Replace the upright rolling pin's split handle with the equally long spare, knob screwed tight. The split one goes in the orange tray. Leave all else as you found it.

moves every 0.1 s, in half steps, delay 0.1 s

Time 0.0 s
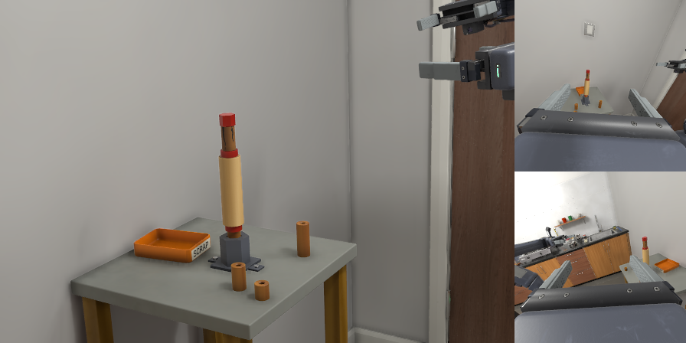C515 R590531630439507421424521561110e688516631 L564535512442507581581494558110e668518496

hold
B504502499
B513507496
B526514491
B538521487
B548526484
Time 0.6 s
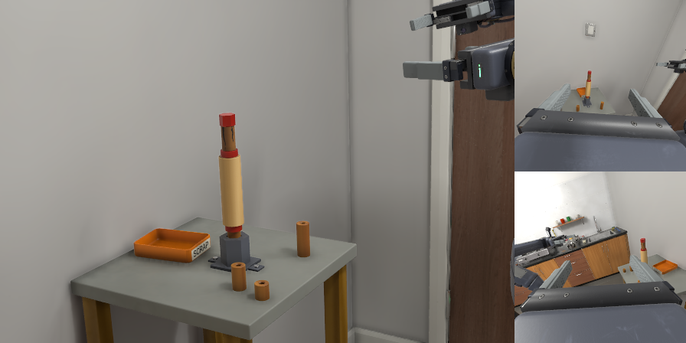C515 R584531629438507422425521562110e684516629 L557535511443507582582494557110e662518494

B553528483
B555529482
B555528482
B549526483
B539521487
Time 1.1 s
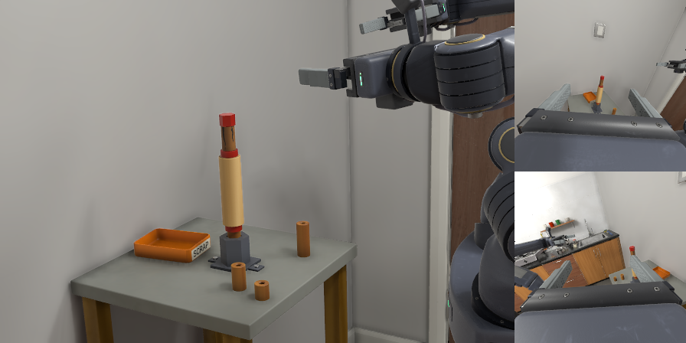C515 R557531625433507426429521567110e658516619 L522535509449507586585494552110e628518486

B528515491
B515508495
hold
hold
hold
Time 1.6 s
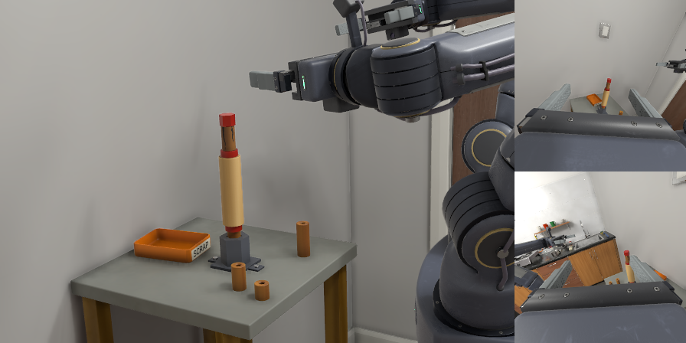C515 R548531624431507428430521568110e646516615 L511535509451507587587494549110e612518482

hold
hold
hold
hold
R483506493511500494500
R462514481523500486500
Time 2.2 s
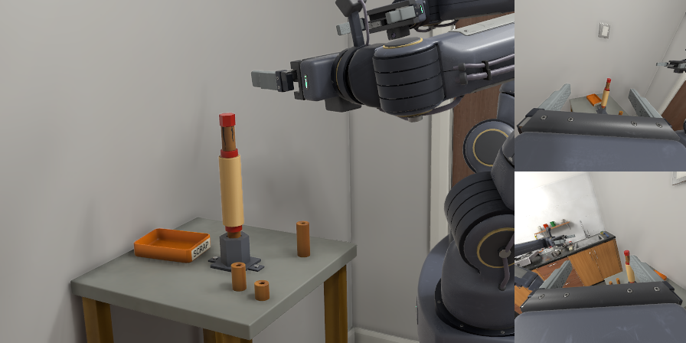C515 R548531624431507428430521568110e646516615 L511535509451507587587494549110e612518483

R435526467538498475500
R415534458550496467500
R401540454560494459500
R399542455566492456500
R399540455571488452500
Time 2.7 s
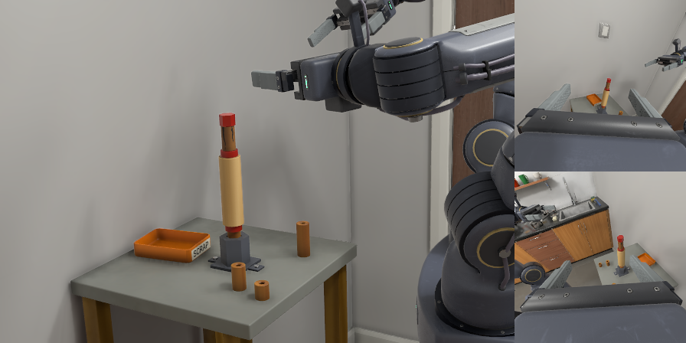C515 R531538615440548436432512572110e637513620 L511535509451507587587494550110e612518483

R400536457573486451460
R400532459564486458460
R399530459553486464460
R400528457546484468500
R402528456541484470500
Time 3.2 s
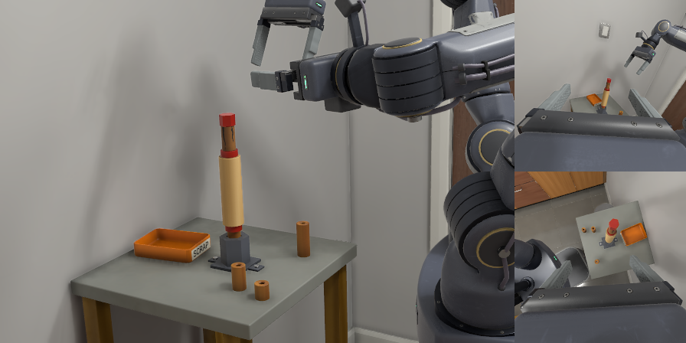C515 R505547604475593473425500566110e593514634 L510535509451507587587494550110e612518483

R412528461536486474500
R427532469528488476500
R453538479518490486500
R473546488509492495460
R489542497504494499460
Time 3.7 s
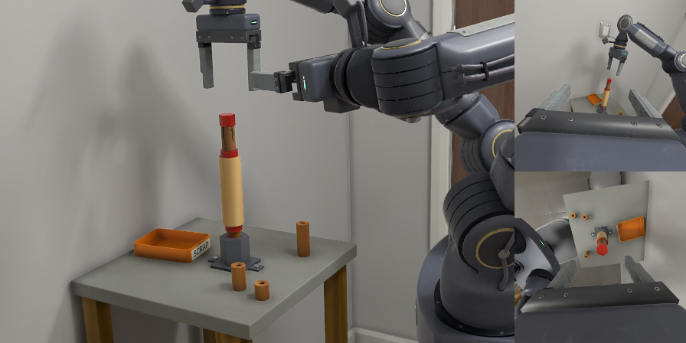C515 R484556594500600498417500556084e554526615 L510535509451507587587494550110e612518483

R499532503500496500500
R501518502
hold
hold
hold
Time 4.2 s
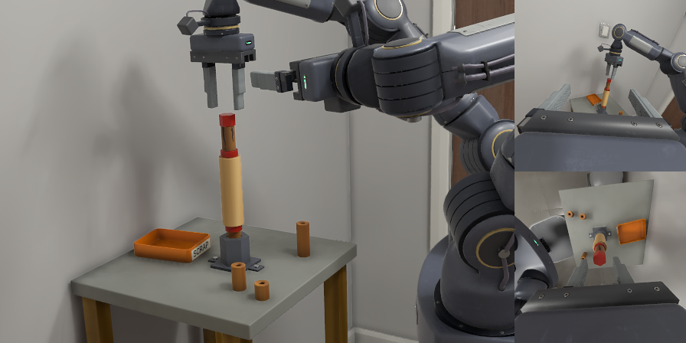C515 R482563594500600500415500553047e554527616 L510535509451507587587494550110e612518483

hold
hold
R504498501
R507496502
hold
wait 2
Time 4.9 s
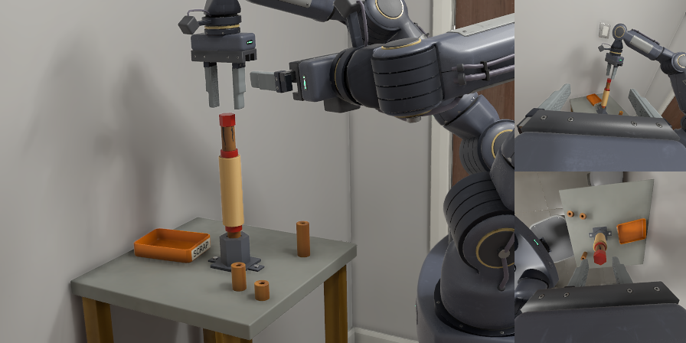C515 R483562594500600500415500553044e554527617 L510535509451507587587494549110e612518482

R503514501500500500492
R504530501
R504536501
R504528501
R504516501
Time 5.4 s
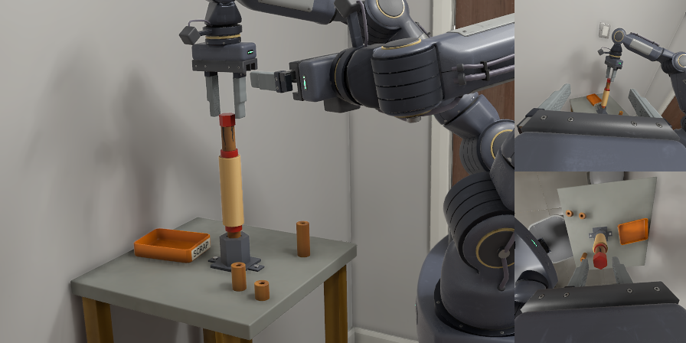C515 R483568594500600500415500553038e555526619 L510535509451507587587494549110e612518482

hold
hold
R502498499500500500464
hold
hold
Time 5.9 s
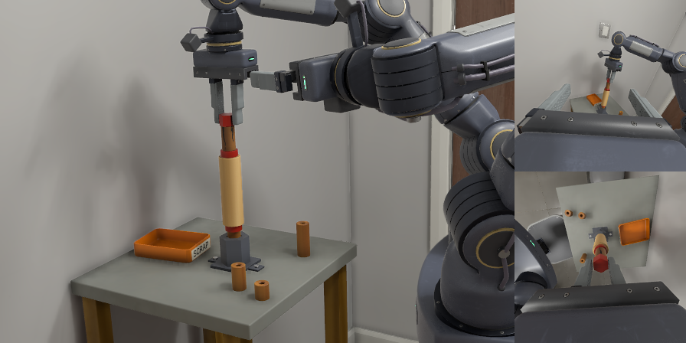C515 R483570594500600500415500553025e556526619 L510535509451507587587494549110e612518483

hold
R503498501500492500500
R503498501500454500500
R503498501500410500500
R503498501500388500500
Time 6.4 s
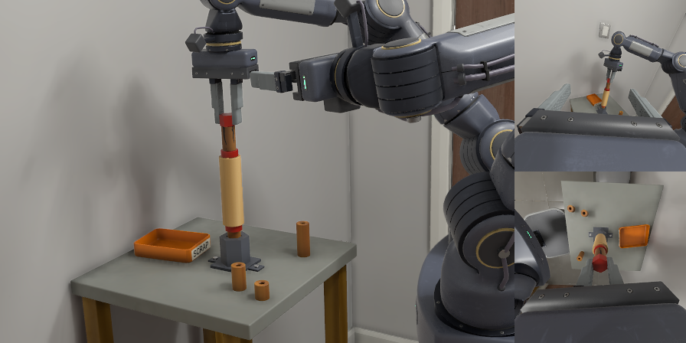C515 R483570594500600500406500534024e555527620 L510535509451507587587494549110e612518483

R504498501498384501500
R504498501498382501500
R504498499500380500500e490514516
R504498499499382498500
R502498499499384498500
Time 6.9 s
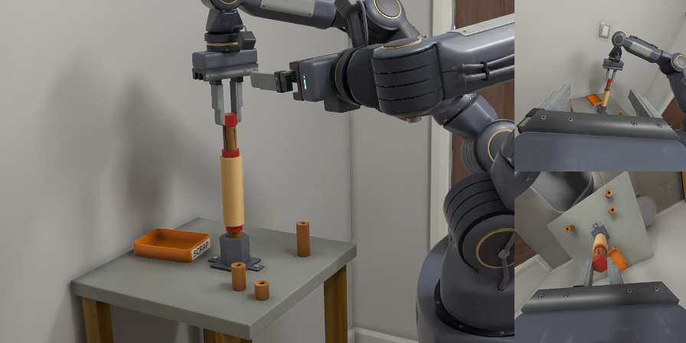C515 R483570594499600501424500435024e554529623 L510535509451507587587494549110e612518483

R504498501499384498500
R504498501499384498500
R504498501499382498500e487516513
R504498501499382498500
R504498501499382496500
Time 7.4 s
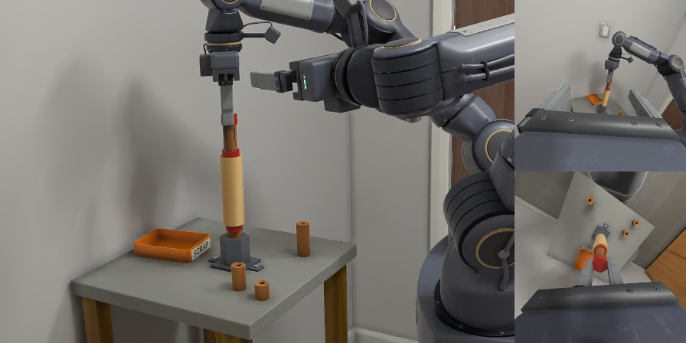C515 R483570594499600500506500400024e552531626 L510535509451507587587494549110e612518483

R504498501501384497500
R504498501501382497500
R505498503501382497500e485518507
R505498503501382497500
R505498503501384497500
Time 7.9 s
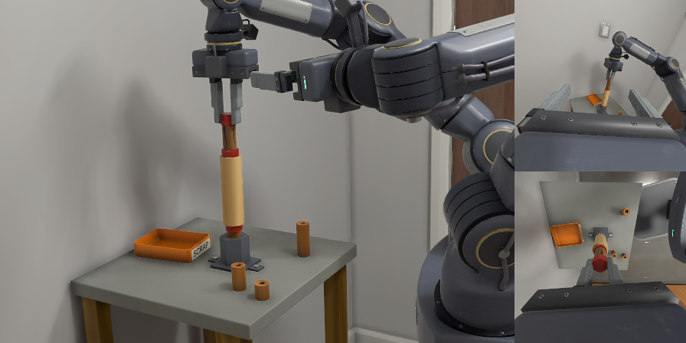C515 R483570594499600499590501456024e550535628 L510535509451507587587494549110e612518483

R505498503503382497500e494502496
R505498503504382499500
R505498503504384499500e498500492
R503498503504382499500
R503498501504384499500
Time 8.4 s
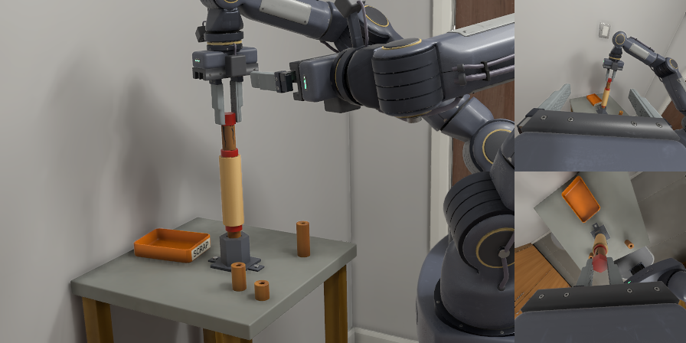C515 R483570594499600499577501564024e549536629 L510535509451507587587494549110e612518482

R503498501502382499500
R503498503503382501500
R503498503503392501511
R503498501503428501500
hold
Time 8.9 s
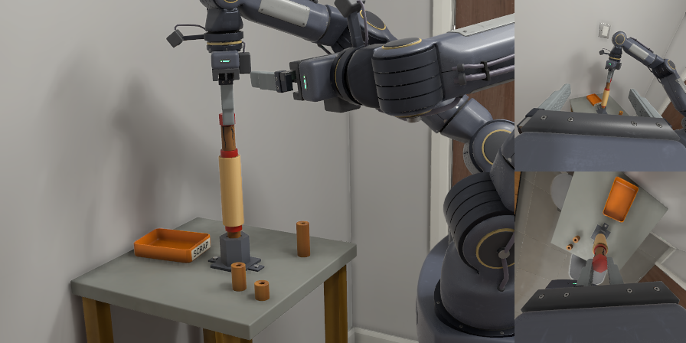C515 R483569594500600499488501599024e548538630 L510535509451507587587494549110e612518483

hold
hold
hold
R503498501500500500500
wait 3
R502500499500544500500
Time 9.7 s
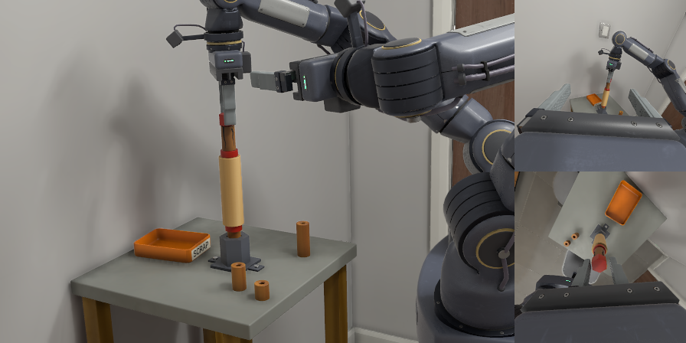C515 R483569594500600500483500598035e547538630 L510535509451507587587494549110e612518483

R502500499500590500500
R502498499500610500500
R503498501500612500500e513478487
R503498501500612500500
R503498501500612500500
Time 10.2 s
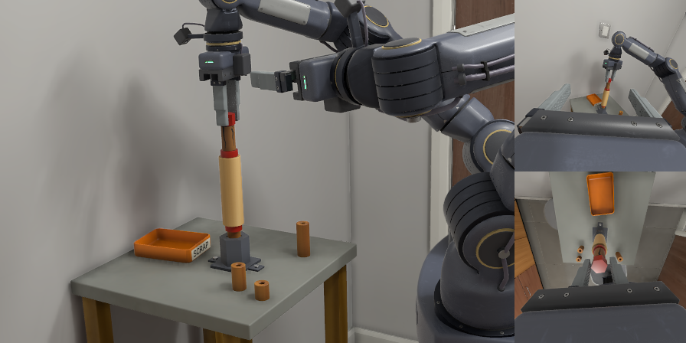C515 R483570594500600500550500586035e549535628 L510535509451507587587494549110e612518483

R504498499500612500500
R503498501500614500500
R503498501500612500500
R503498501500614500500
R502498499500612500500e504494492
